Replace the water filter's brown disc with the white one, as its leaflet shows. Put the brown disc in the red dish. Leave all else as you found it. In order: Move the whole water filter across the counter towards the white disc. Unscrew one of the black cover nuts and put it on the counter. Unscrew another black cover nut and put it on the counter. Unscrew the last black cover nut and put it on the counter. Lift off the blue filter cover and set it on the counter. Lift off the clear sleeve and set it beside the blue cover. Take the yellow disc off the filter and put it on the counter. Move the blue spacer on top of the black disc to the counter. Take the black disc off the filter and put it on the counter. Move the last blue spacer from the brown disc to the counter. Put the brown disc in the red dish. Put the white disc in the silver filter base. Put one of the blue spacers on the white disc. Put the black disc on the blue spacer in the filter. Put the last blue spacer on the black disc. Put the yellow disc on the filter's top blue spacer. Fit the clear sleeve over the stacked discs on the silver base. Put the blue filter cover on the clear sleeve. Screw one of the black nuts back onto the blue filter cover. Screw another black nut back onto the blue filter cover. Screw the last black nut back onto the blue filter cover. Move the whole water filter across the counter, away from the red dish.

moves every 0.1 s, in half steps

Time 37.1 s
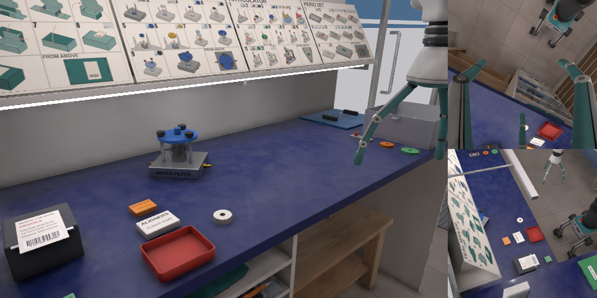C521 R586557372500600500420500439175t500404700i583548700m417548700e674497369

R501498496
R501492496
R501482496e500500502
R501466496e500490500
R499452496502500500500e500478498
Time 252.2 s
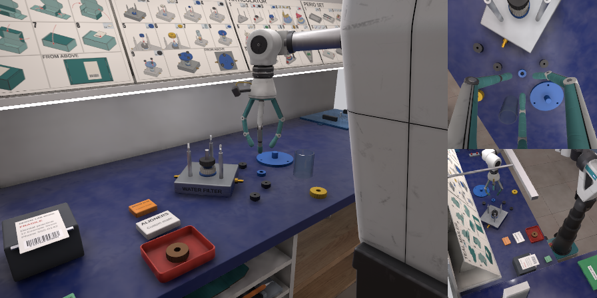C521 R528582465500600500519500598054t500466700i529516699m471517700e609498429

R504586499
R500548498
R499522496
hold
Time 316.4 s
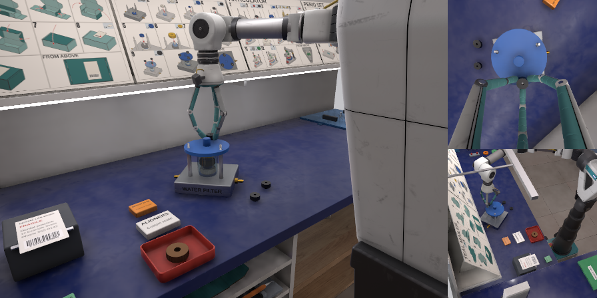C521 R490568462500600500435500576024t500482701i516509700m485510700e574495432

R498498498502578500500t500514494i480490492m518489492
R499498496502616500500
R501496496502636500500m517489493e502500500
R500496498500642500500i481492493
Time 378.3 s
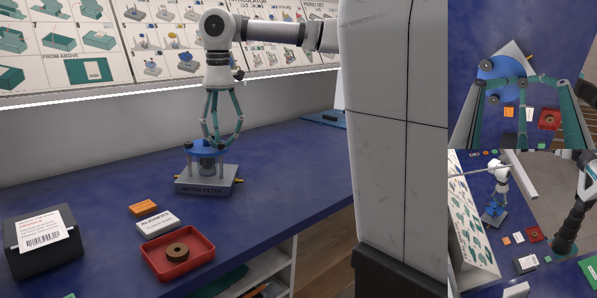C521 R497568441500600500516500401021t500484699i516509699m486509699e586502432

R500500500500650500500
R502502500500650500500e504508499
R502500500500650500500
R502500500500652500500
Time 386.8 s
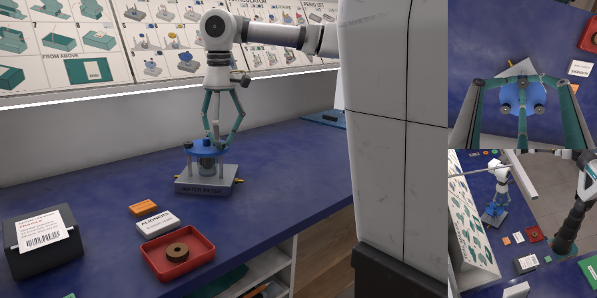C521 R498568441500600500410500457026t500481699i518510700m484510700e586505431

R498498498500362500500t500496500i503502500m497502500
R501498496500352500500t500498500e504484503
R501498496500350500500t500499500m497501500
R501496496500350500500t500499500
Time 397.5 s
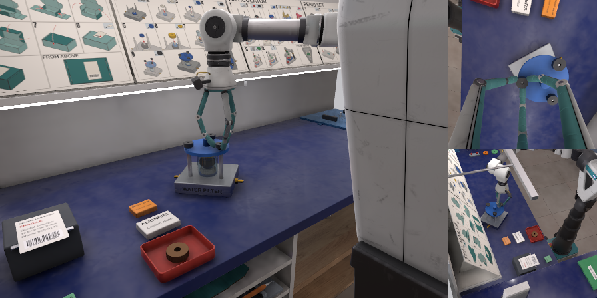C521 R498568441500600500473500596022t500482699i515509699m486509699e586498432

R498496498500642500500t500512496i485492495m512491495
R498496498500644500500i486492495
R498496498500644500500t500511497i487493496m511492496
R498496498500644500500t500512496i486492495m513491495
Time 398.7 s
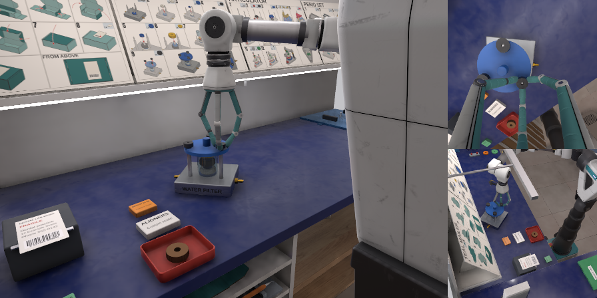C521 R498569441500600500575500434021t500483699i514509700m486509699e586501432

R500496500500644500500
R500496500500644500500
R500496500500644500500i483487493
R500496500500644500500
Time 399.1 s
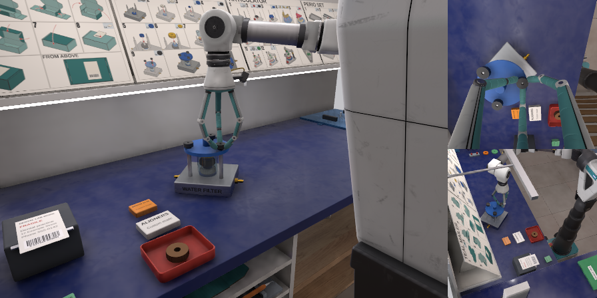C521 R497569441500600499499499400021t500483699i515509700m486509699e586503432

R500496498500642500500e500502500
R500496498500642498500
R502496498500644498500t500514496i483488493m516486493
R502496498502644498500
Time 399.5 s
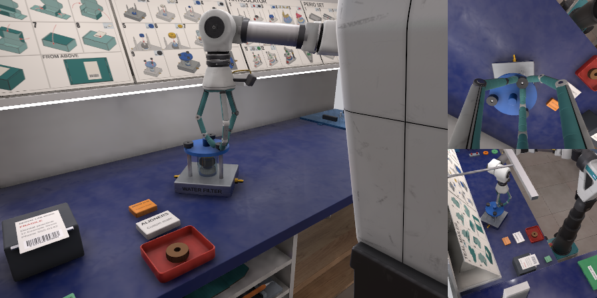C521 R497569441500600499424500435021t500483699i515509700m486509699e586504431

R502496498502636500500
R502496498502596500500
R502498498500550500500
R502496498500516500500
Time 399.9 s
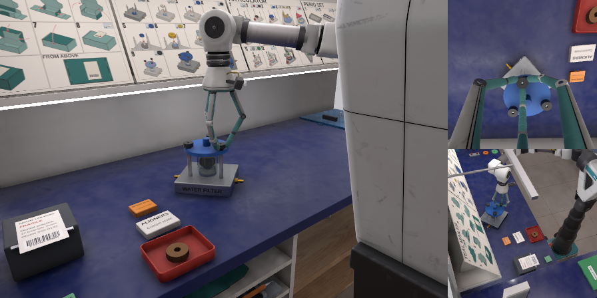C521 R497569441500600500400500492021t500483699i515509700m487509699e586505431

hold
Ri482489493m514486493
Rt500511497i486492495m511489495
R502496498500496500500t500504499i495497499m504496499
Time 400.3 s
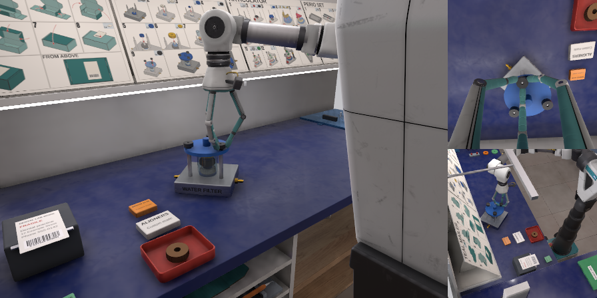C521 R497569441500600500400500494021t500483699i515509700m486508699e586505431

R502496498500492500500t500499500i501500500m500501500
R500498498500478500500t500499500i501500500m499501500
R500498498500458498500t500498500i501500500m498501500
R501498496500422498500t500497500i501500500
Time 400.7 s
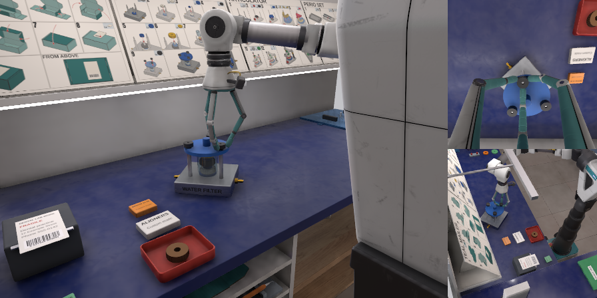C521 R497568441500600500402500483026t500481700i518511700m485510700e586505431

R501498496500390500500t500495500i504501499m495502500
R501498496500366500500i504501499
R499498496500358500500t500498500i503501499
R499496496502356500500i500501500
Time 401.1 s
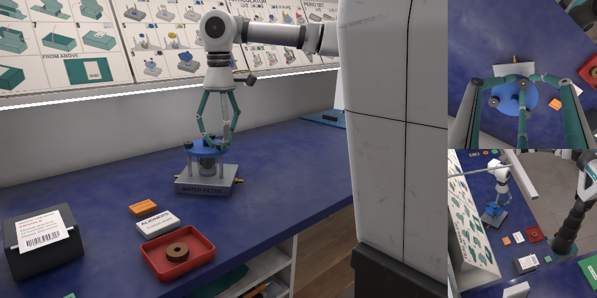C521 R498569441500600500429500430034t500476700i521512700m481512700e586504431

R499496496500356500500i499500500m499500500
R501498496500356500500
R499498496500356500500
R498498498500356500500
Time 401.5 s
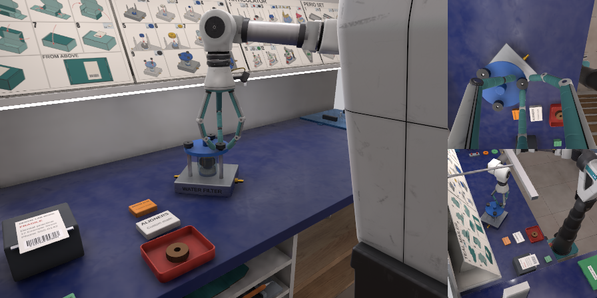C521 R498569441500600500518500402035t500476700i521512699m480512700e586503432

R498496498500354500500
R500498498500354500500
R499498496500356500500
R501498496500356500500
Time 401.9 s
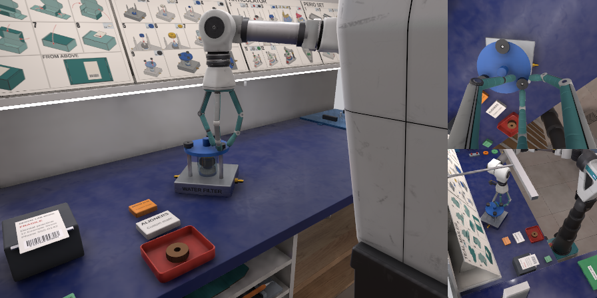C521 R498569441500600500586500450035t500476700i521512699m480512700e586501432

R499496496500356500500e506488501
R501496496500356500500
R500496498500356502500
R498498498500356502500
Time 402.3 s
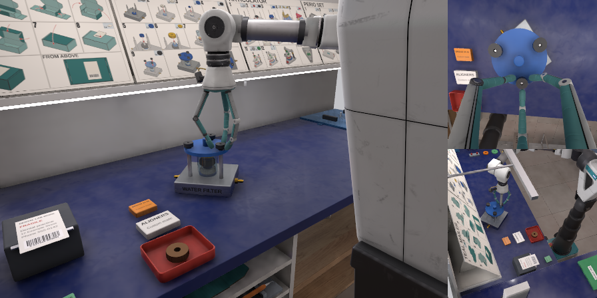C521 R498568441500600500595500533035t500476700i521512699m479512700e586499432

R498498498500354500500
R499498496500354500500
R499498496500356500500
R501498496500356500500
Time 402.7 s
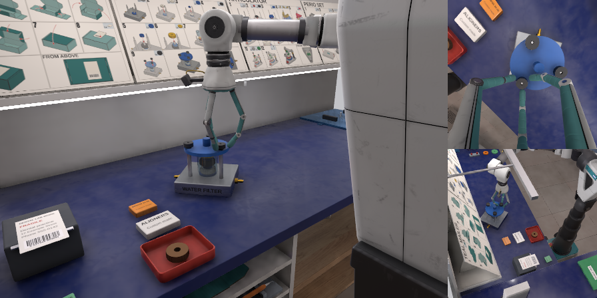C521 R497569441500600500536500593035t500476700i521512699m479512700e586499432

R501498496500356500500
R500496498500356500500
R498496498500356500500
R498496498500356500500
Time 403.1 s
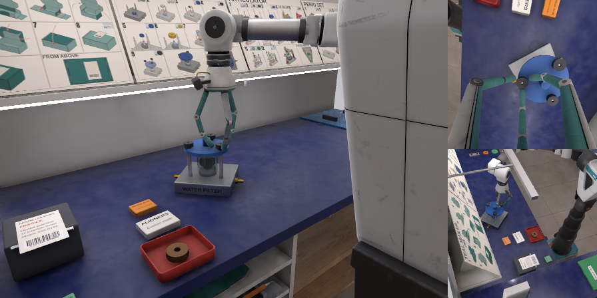C521 R498568441500600500453500588035t500476700i521512699m479512700e586498432

R499498496500362500500
R499498496500402500500
hold
hold
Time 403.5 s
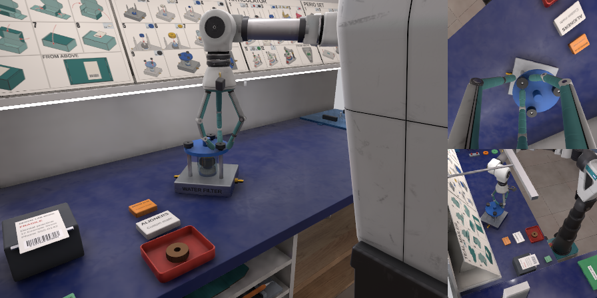C521 R497569441500600500410500543035t500476700i521512699m480512700e586497432

hold
hold
R500498498502502500500t500505500i496497500m505497500
R500498498502506500500
R500498498500508500500t500505500i496498500m505497500
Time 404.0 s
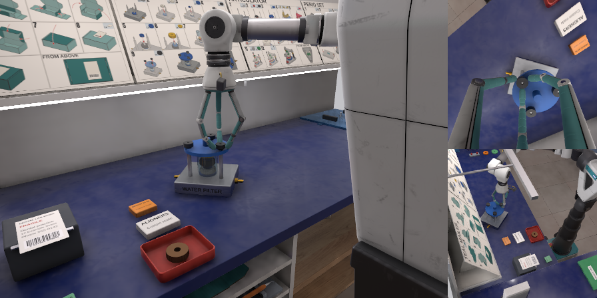C521 R497569441500600500410500543027t500480700i518510699m483510700e586497432

R501496496500512500500t500501500i496498500m505497500
R499496496500512500500i499500500m505497500
R499498496500522500500t500502499i498499499m502499499
R500498498500558500500t500507498i492496497m508495497e502496500
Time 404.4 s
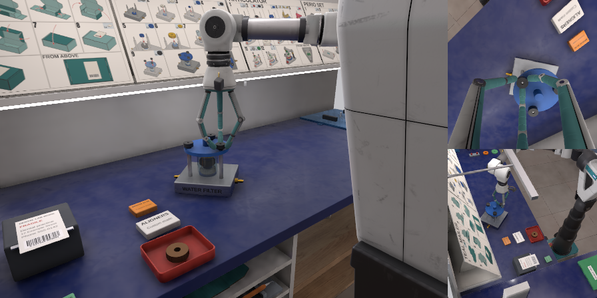C521 R498568441500600500413500549025t500480700i517509700m485509701e586498432

R501498496500600500500t500511496i486493495m513492494
R500496498500632500500t500510497
R501496496500642500500i486495496m511491495
R498496498500646500500m512490495
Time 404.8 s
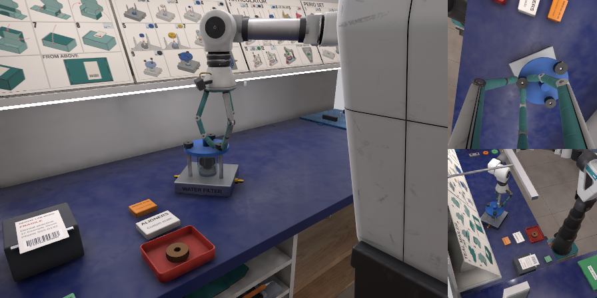C521 R498569441500600500464500593022t500482699i517508699m487509699e586498432

R498496498500646500500t500511497i484494495m514489494
R498496498500646500500t500513496i482493494m516488493
R498496498500646500500t500514496
R498496498500648500500t500512497i485494495m514490494
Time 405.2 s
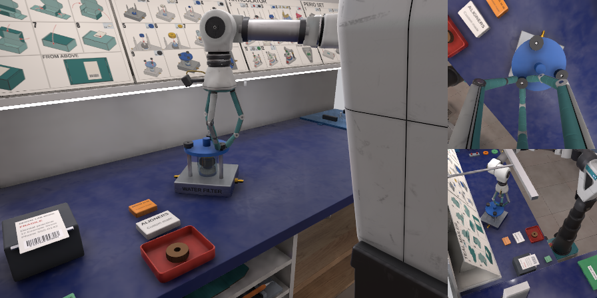C521 R498569441500600499548500588021t500482699i515508699m486508700e586499432

R498496498500648500500t500513496i484493494m516489493
R500496498502646500500t500513496i483492494m518488493
R500496498502646498500m519488492
R500496498500646498500m518488493e500502500
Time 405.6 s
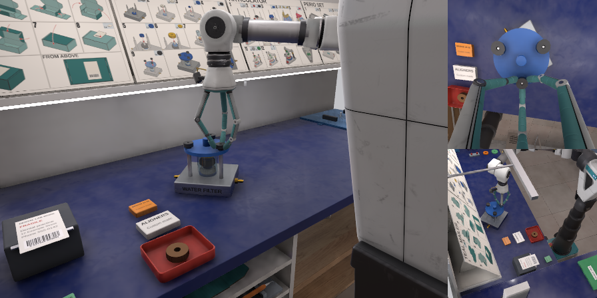C521 R498569441500600500598500520021t500482699i515508699m485508700e586500432

R498496498500648500500
R498496498500646500500
R500496498502646500500
R500496498500646500500
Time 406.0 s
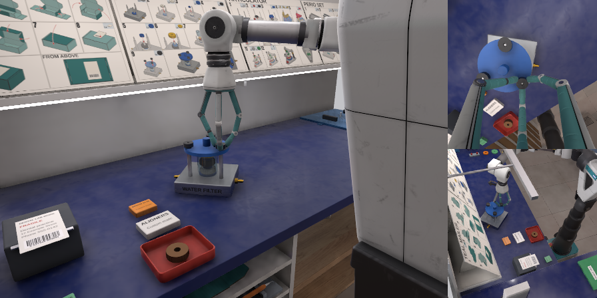C521 R498569441500600500578500438021t500483699i515509699m485509700e586501432

R500496498500648500500
R500496498500648500500
R498496498500646498500
R498496498500646498500
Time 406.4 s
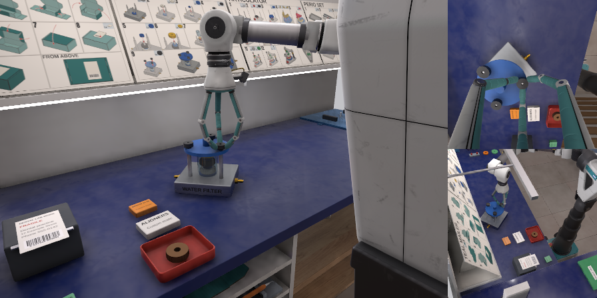C521 R498569441500600500502500400021t500483699i515509699m485509700e586503432

R500496498500646500500e498504500
R500496498502648500500i481493493m518485491
R500496498502648500500
R500496498500648500500i480494493m515483492
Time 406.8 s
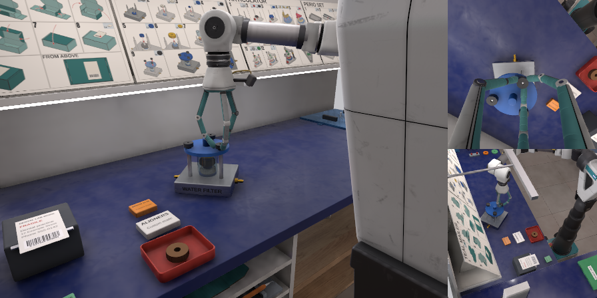C521 R497569441500600500425500434021t500483699i516508699m489511699e586504431

R502496498500638500500
R501498496500500500500i480496493m512481493
Ri479498493m510478493
Rm509477492
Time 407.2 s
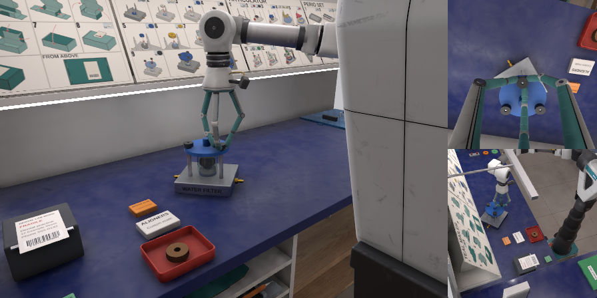C521 R497569441500600500408500460021t500483699i515508699m489511699e586505431

hold
Ri485493494m513480492
Rt500512496i487492495m514485493
R500496500500500500500t500506498i494496498m506491497
R500496500500496500500t500501500i500501500m499500500
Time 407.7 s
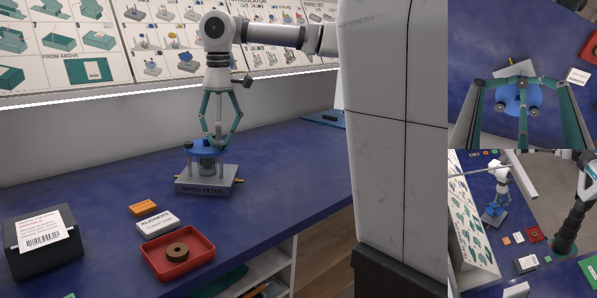C521 R497569441500600500413500452021t500482699i513510699m487510699e586505431

Rt500499500i501501500m499500500
R500496500500496500500t500498500i501501500m498500500
R500496498t500498500i501501500m498500500
R501494496t500497500i502501500m497501500
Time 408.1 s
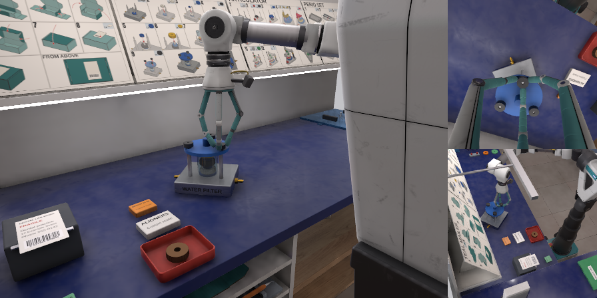C521 R497569441500600500414500449026t500480699i516513699m485511700e586505431

R501482496t500492500i508503500m491504500
R499464496i508502500
R499452496500482500500
R499448496500456500500i502500500
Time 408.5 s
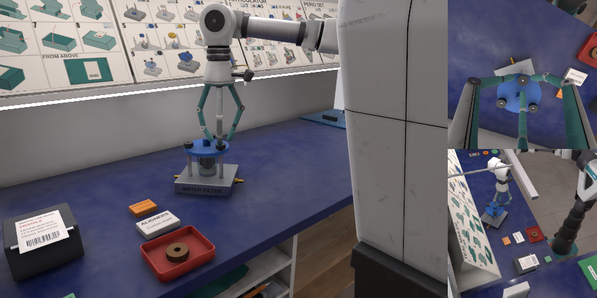C521 R497564441500600500415500448043t500472699i524515699m476515700e585503432

R501450494500422500500m499500500
R502450490502396500500
R505456483502378500500
R509464473500370498500
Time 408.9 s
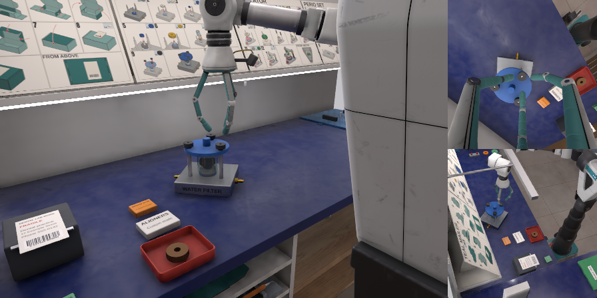C521 R498556440499600500454500411043t500472699i524515699m476514700e585499432

R514476466500368498500
R516488458500366500500
R518498457500376500500
R516506458500394500500
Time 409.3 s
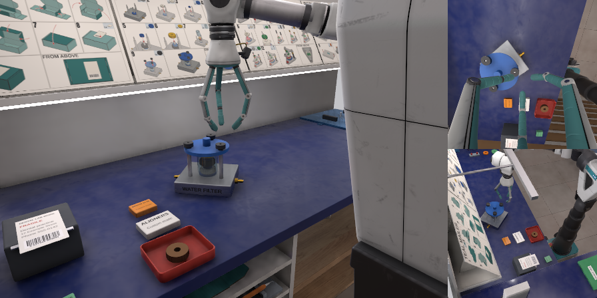C521 R500553434500600500531500405043t500472699i524515699m476514700e588497432

R512510470500426500500
R506508481500460500500
R501504492
hold
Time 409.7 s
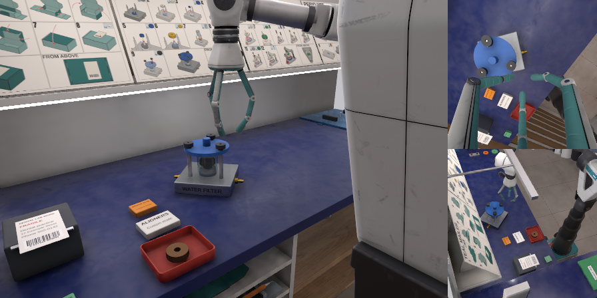C521 R502555431500600500560500420043t500472699i524515699m476514700e590498432

hold
hold
R501506496507500505500t500496500i504501500m497502500
R501514496516500511500t500490500i509504500m492504500
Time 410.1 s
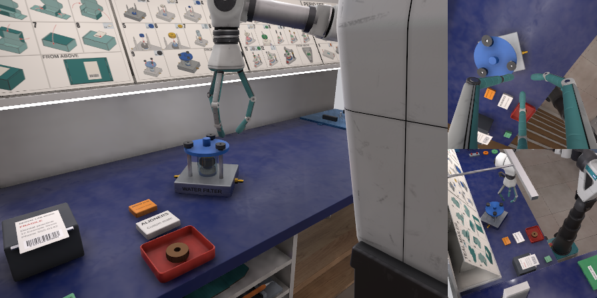C521 R502556431498600502560502420048t500470699i526515699m474515700e590498432

R503522494527500519500t500486500i513507500m487507500
R503524494534500525500t500484500i515508500m485508500
R501526492537500529500t500483500i515509500m485509500
R501528492539500530500t500483500i515509500m485509500
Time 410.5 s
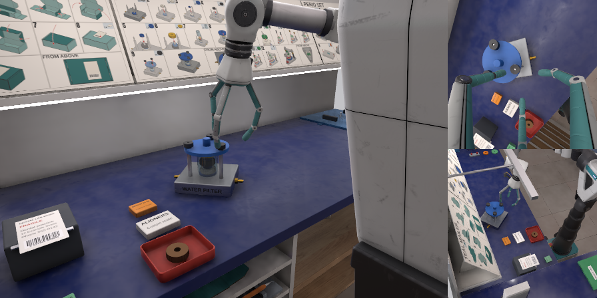C521 R501560432486597519559523422084t500451699i542524699m458524700e598500431

R501528494539500530500t500483500i515509500m485509500e563510487
R501528496539500530500t500484500i514508500m485508500
R498528498539500530500
R496528497537500529500i505503500
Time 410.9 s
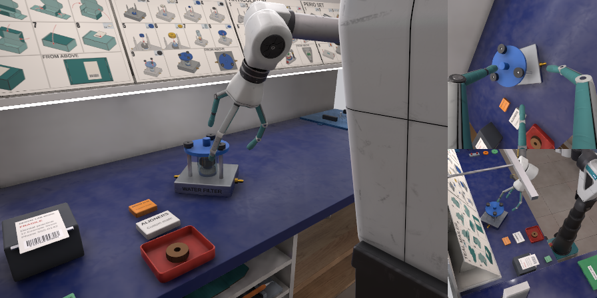C521 R500565433468584543551554433126t500430699i560534699m440535700e607502429

R493526503530500524500
R488524508519498516500
R477528526511500508500
R466532542
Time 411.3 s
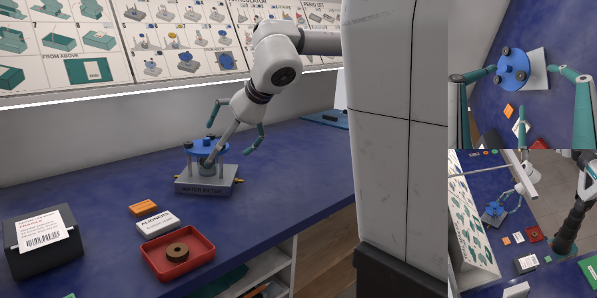C521 R497569437461576552545565440128t500430699i561535700m439535700e610506427

R458532551
R458528551
R466522542e483506503
R474516532e489498504
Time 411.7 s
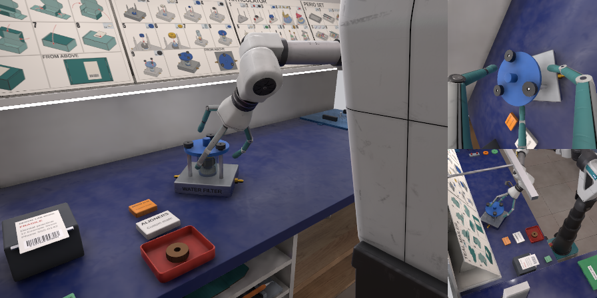C521 R491575446461576552545565439128t500430699i561535700m439535700e606509428

R485508516e496500501
R493502505e502498500
Re506500499
R500498498
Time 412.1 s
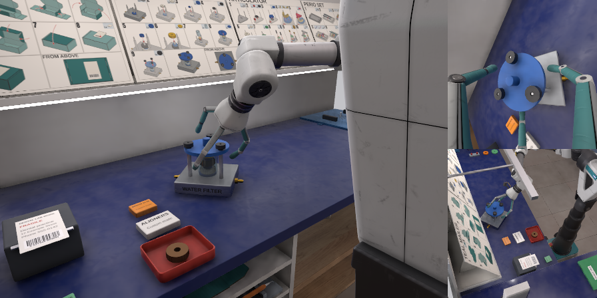C521 R489576447461575552545566440128t500430699i561535700m439535700e604509428

hold
Rt500504500i498499500m502499500
Rt500509500i493496500m507497500
Rt500513500i490494500m510495500
Rt500513500i490494500m510495500
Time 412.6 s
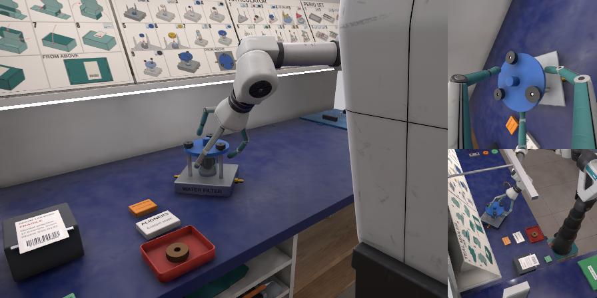C521 R489576447461575553545566440108t500441699i553530700m447531700e604509428

Rt500513500i490494500m510494500
Rt500512500i490494500m510494500
Rt500512500i490494500m510494500
Rt500512500i490494500m510494500
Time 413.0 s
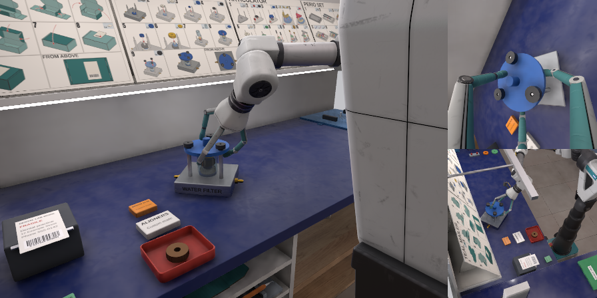C521 R489576447461575552545566440078t500457699i540523700m459524700e604509428

Rt500512500i490494500m510494500
Rt500512500i490494500m510494500
Rt500501500i489494500m511494500
Rt500501500i499500500m501499500
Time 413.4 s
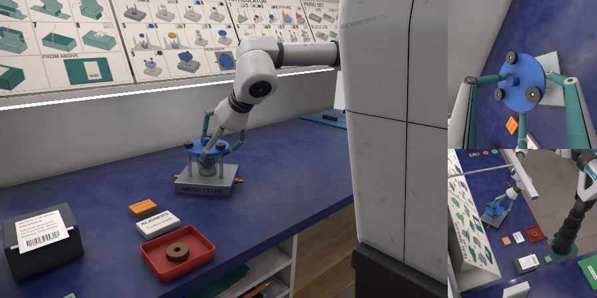C521 R489576448461575553545566440059t500465700i531518700m469519700e604509428

Rt500515496i485490495m516489495
Rt500532490i469481488m531480488
Rt500542485i457473481m544472480
R501486494506500503500i461474483m540473482
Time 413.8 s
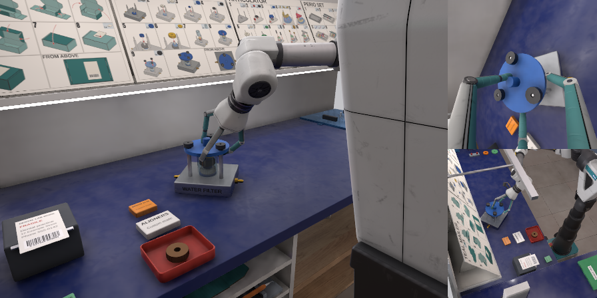C521 R489576448461576552545565440049t500468698i525516697m474517697e604509428

R503478492511500508500t500537488i463474484m539473483
R504468491514500511500i463473484m539472483
R504460491516500513500i464472484
R494456499514500511500
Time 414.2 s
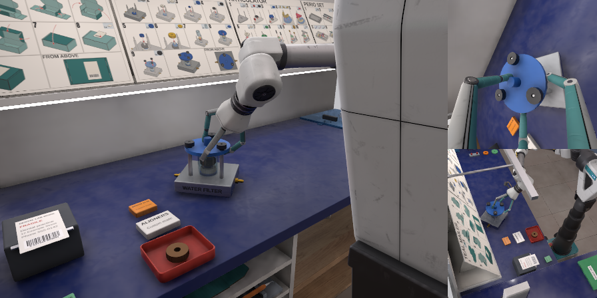C521 R490575448459572555543569442049t500470698i524518697m474518697e606509428

R482456511i460473483m542472482
R464460530
R451464544507498505500
R449460547
